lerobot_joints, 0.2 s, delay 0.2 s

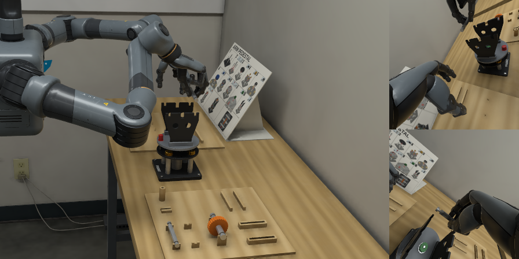R joints 66 40 -49 117 38 -100 72, 580 -18 1135, 13 0 -99, 99 1 13, 6, tips 17 35 123, 24 58 125, 6 57 125, -13 42 57. L joints 44 80 -33 122 84 -63 13, 557 206 1073, -1 0 -100, -78 63 1, 75, tips 17 -1 123, 28 -92 125, 6 -92 124, -13 -40 67. Torso joints 672. Base. Camera 171 -1664 1723, 23 89 -39, 97 -22 6
{"right_j1.pos": 65.5, "right_j2.pos": 40.0, "right_j3.pos": -49.1, "right_j4.pos": 117.3, "right_j5.pos": 38.2, "right_j6.pos": -99.7, "right_j7.pos": 71.9, "right_grip.pos": 7, "right_thumb_x.pos": 16.8, "right_thumb_y.pos": 34.6, "right_thumb_z.pos": 123.4, "right_index_x.pos": 24.5, "right_index_y.pos": 57.8, "right_index_z.pos": 124.5, "right_middle_x.pos": 5.6, "right_middle_y.pos": 57.1, "right_middle_z.pos": 125.0, "right_ring_x.pos": -13.5, "right_ring_y.pos": 41.9, "right_ring_z.pos": 56.8, "left_j1.pos": 43.9, "left_j2.pos": 79.8, "left_j3.pos": -33.5, "left_j4.pos": 122.1, "left_j5.pos": 84.0, "left_j6.pos": -62.6, "left_j7.pos": 13.0, "left_grip.pos": 78, "left_thumb_x.pos": 16.5, "left_thumb_y.pos": -0.8, "left_thumb_z.pos": 123.3, "left_index_x.pos": 27.7, "left_index_y.pos": -92.4, "left_index_z.pos": 124.7, "left_middle_x.pos": 5.6, "left_middle_y.pos": -92.3, "left_middle_z.pos": 124.4, "left_ring_x.pos": -13.1, "left_ring_y.pos": -40.2, "left_ring_z.pos": 66.6, "t1.pos": 671.8, "forward.pos": 0.0, "left.pos": 0.0, "turn_left.pos": 0.0}

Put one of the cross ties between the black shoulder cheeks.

{"right_j1.pos": 62.6, "right_j2.pos": 39.5, "right_j3.pos": -51.9, "right_j4.pos": 117.8, "right_j5.pos": 34.5, "right_j6.pos": -97.6, "right_j7.pos": 73.5, "right_grip.pos": 0, "right_thumb_x.pos": 18.6, "right_thumb_y.pos": 51.3, "right_thumb_z.pos": 117.6, "right_index_x.pos": 23.5, "right_index_y.pos": 49.2, "right_index_z.pos": 121.5, "right_middle_x.pos": 5.6, "right_middle_y.pos": 47.7, "right_middle_z.pos": 120.9, "right_ring_x.pos": -13.2, "right_ring_y.pos": 41.1, "right_ring_z.pos": 57.2, "left_j1.pos": 43.9, "left_j2.pos": 79.9, "left_j3.pos": -33.4, "left_j4.pos": 122.1, "left_j5.pos": 84.0, "left_j6.pos": -62.6, "left_j7.pos": 13.0, "left_grip.pos": 79, "left_thumb_x.pos": 16.6, "left_thumb_y.pos": -0.8, "left_thumb_z.pos": 123.3, "left_index_x.pos": 27.4, "left_index_y.pos": -92.6, "left_index_z.pos": 124.7, "left_middle_x.pos": 5.6, "left_middle_y.pos": -92.5, "left_middle_z.pos": 124.4, "left_ring_x.pos": -13.2, "left_ring_y.pos": -40.2, "left_ring_z.pos": 66.7, "t1.pos": 671.9, "forward.pos": 0.0, "left.pos": 0.0, "turn_left.pos": 0.0}
